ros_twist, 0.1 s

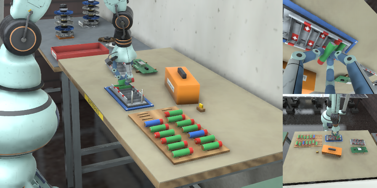R 361 38 67, 10 16 -98, 0 99 16, 10, tips 0 -24 146, 5 5 147, -7 5 146. Base. Camera -205 -1324 629, 39 83 -39, 91 -42 2

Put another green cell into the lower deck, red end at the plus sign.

twist: {linear: {x: 0.003, y: 0.001, z: -0.010}, angular: {x: 0.00, y: 0.00, z: 0.00}}
gripper: {position: 0.001}
thumb: {thumb_x: 0.000, thumb_y: 0.000, thumb_z: 0.000}
index: {index_x: 0.000, index_y: 0.000, index_z: 0.000}
middle: {middle_x: 0.000, middle_y: 0.000, middle_z: 0.000}
cmd_vel: {linear: {x: 0.000, y: 0.000}, angular: {z: 0.00}}
